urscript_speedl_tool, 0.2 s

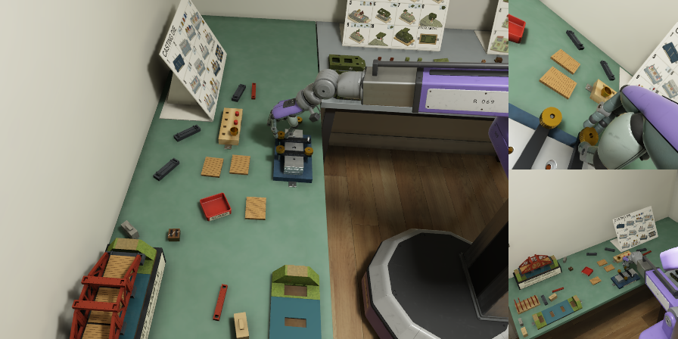R 103 894 942, 0 100 0, -98 0 22, 17, tips 16 31 122, 24 63 123, 6 64 122, -8 29 64, -17 30 57. Base. Camera 975, 1 75 66, 100 -2 0

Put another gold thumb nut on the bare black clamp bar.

speedl(in_tool([0.001, 0.003, 0.001, 0.02, 0.00, 1.82]), a=5)
rq_move(248)
set_thumb([0.000, 0.000, 0.000])
set_index([0.000, 0.000, 0.000])
set_middle([0.000, 0.000, 0.000])
set_ring([0.000, 0.000, 0.000])
set_little([0.000, 0.000, 0.000])
set_base([0.000, 0.000, 0.00])
